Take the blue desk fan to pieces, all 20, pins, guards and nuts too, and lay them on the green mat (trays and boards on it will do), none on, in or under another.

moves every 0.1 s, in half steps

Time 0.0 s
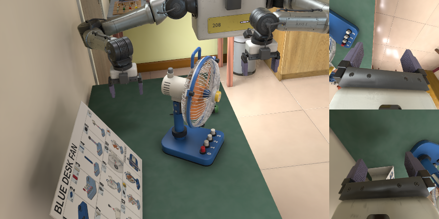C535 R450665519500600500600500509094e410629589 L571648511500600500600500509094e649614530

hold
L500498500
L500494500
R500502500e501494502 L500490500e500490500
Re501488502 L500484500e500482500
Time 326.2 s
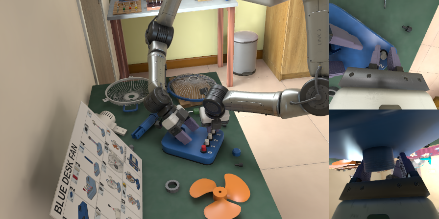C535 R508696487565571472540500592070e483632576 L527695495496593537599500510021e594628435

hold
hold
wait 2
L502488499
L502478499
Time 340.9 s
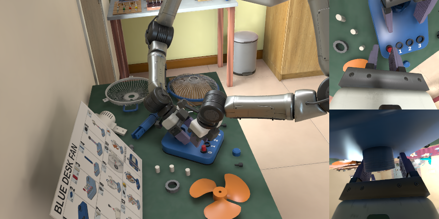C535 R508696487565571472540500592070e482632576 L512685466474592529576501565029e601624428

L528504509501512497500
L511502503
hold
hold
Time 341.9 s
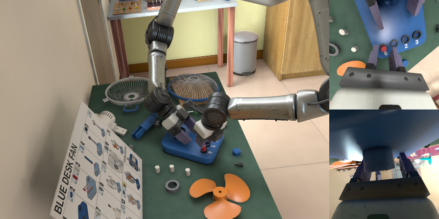C535 R508696487565571472540500592070e483632576 L517688469478593531581500559029e602624429

L494536510498500501471
L496530509
L496522505
hold
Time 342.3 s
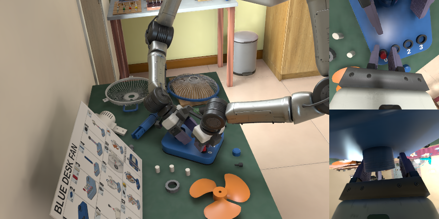C535 R508696487565571472540500592070e483632576 L515695471477593530581500559021e600626432

hold
hold
hold
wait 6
L501488497
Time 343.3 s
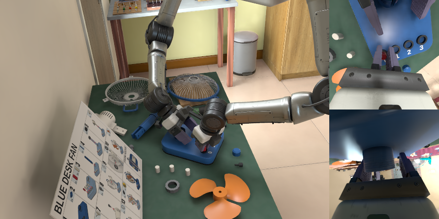C535 R508696487565571472540500592070e483632576 L515695471477593530581501559014e600626432

L501476497
L502466496
L501464497
L501458497
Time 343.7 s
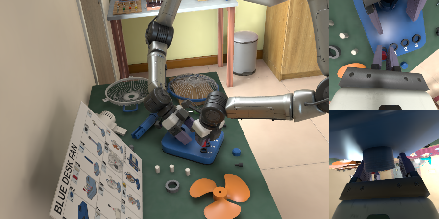C535 R508696487565571472540500592070e483632576 L515688471477593530580501559014e600625430

R500510500 L498458492499496498500
R493486504 L478474457497480499500
R480456509500500500524 L455494417496460500500
R461424516500498496500 L440508396496452500500
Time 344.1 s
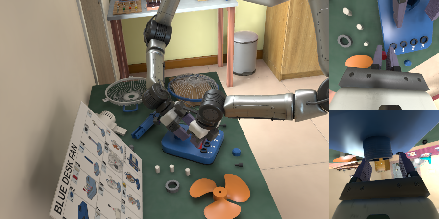C535 R506690489565570472540500592070e480631578 L510684459473593523568501573014e600624428

R447412521499496491500 L437516393497452502500
R442408524500496488500 L439526394497456502500
R442410524501496490500 L441532393498458501500
R444414523502496492500 L445540396501460502500
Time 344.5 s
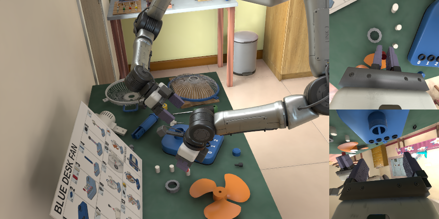C535 R496674493570567473538497592087e471625585 L498688440467593514545503589014e592624428

R449422520502496492500 L447546399502462503500
R462438515500498493500 L455550406503466501500
R475456512500498493500 L462550418503472501500
R488478507 L476546447501484502500
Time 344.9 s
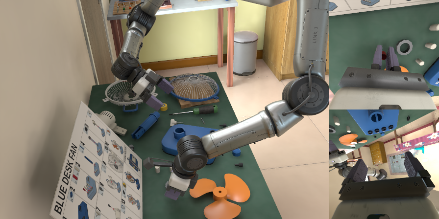C535 R487660496573563475536495593094e464620588 L488698421463593508522500598014e580624430

R497494502 L489540476500494500515
L499524494
hold
R499500498
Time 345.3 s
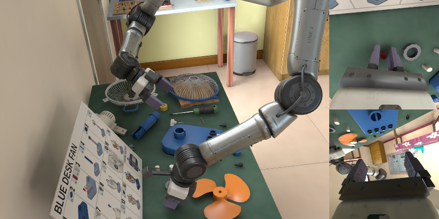C535 R487660497574563475536494593094e464619588 L487703417463593507519500598027e575624432

hold
hold
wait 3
L500502500
L499504503
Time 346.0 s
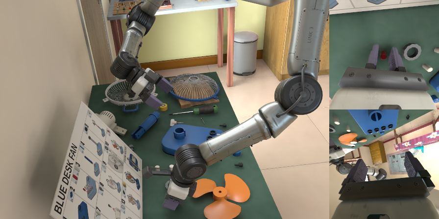C535 R487660497574563475536494593094e464619588 L487703417463593507519500598029e575624432

hold
hold
hold
L510464501505502501540
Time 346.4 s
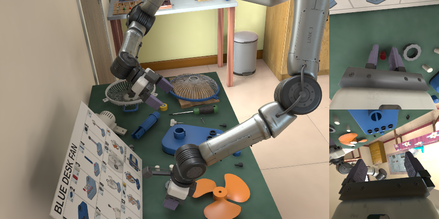C535 R487660497574563475536494593094e464619588 L487703418463593507519500598029e575624432

L522428501511502503540
L540402498518500503540
L550394503527498503540e581478460
L554388506528498500540e578474462
